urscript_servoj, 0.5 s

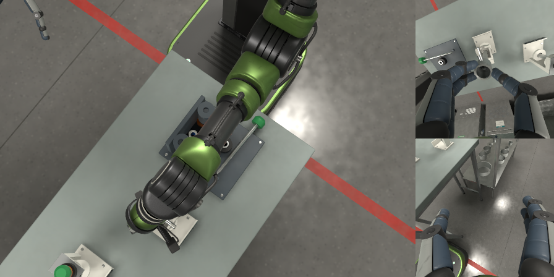R joints 37 8 79 58 -107 12, 547 -338 141, 70 36 -61, 47 -88 2, 126, tips 0 -75 146, 12 74 147, -12 74 147. L joints 4 31 80 17 -76 153, 700 240 261, -2 2 -100, 92 -39 -3, 22, tips 0 19 144, 12 -20 146, -12 -20 146. Torso joints 812. Base. Camera 690 358 1309, -17 -12 -98, -59 81 0
servoj([0.6530, 0.1382, 1.3742, 1.0198, -1.8730, 0.2014]) # right
rq_move(0) # right
set_thumb([0.000, -0.075, 0.146]) # right
set_index([0.012, 0.074, 0.147]) # right
set_middle([-0.012, 0.074, 0.147]) # right
servoj([0.0753, 0.5370, 1.3970, 0.2910, -1.3276, 2.6736]) # left
rq_move(210) # left
set_thumb([0.000, 0.019, 0.144]) # left
set_index([0.012, -0.020, 0.146]) # left
set_middle([-0.012, -0.020, 0.146]) # left
set_torso([0.812])
set_base([0.000, 0.000, 0.0000])

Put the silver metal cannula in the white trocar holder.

servoj([0.0754, 0.5036, 1.2538, 0.3092, -1.1580, 2.6178]) # left
rq_move(241) # left
set_thumb([0.000, 0.001, 0.137]) # left
set_index([0.012, -0.003, 0.140]) # left
set_middle([-0.012, -0.004, 0.141]) # left
set_base([0.000, 0.000, -0.0003])
